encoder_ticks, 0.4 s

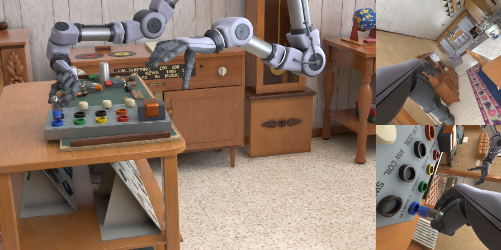R joints 38 0 56 60 -82 -151, 656 -85 123, 69 47 -56, -60 80 -6, 22, tips 15 27 124, 22 64 125, 5 63 125, -12 43 56, -28 41 51. L joints -17 3 135 0 -45 0, 455 281 250, 59 4 -80, -80 5 -59, 96, tips 15 12 123, 26 -105 124, 5 -106 125, -16 -106 122, -40 -102 103. Torso joints 609. Base. Camera 1085 1566 573, -45 -84 -31, -88 48 -2
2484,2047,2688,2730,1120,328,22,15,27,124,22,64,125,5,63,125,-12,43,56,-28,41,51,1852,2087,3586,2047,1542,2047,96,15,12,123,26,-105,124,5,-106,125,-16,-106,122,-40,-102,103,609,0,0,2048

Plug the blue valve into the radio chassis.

2499,2042,2652,2712,1127,322,7,21,67,105,20,44,117,5,44,116,-12,43,56,-28,41,51,1852,2086,3586,2047,1541,2046,96,15,12,123,26,-105,124,5,-106,125,-16,-106,122,-40,-102,103,609,0,0,2048
